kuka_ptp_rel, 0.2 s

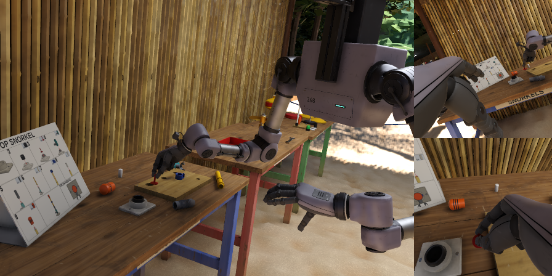R joints -6 15 106 -17 -73 104, 466 -424 104, 52 15 -84, 8 -99 -13, 0, tips 14 38 124, 21 53 126, 5 44 63, -12 42 56, -28 40 51. L joints -13 32 101 -72 57 108, 389 182 202, 17 -64 -75, -52 59 -62, 96, tips 15 12 123, 26 -105 124, 5 -106 125, -16 -106 122, -40 -102 103. Torso joints 489. Base. Camera 1113 832 587, -55 -80 -22, -83 54 11

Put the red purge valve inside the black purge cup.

R: PTP_REL {A1 7.07, A2 -4.15, A3 -4.84, A4 -1.21, A5 -1.08, A6 -6.06}
R: GRIP(0.5)
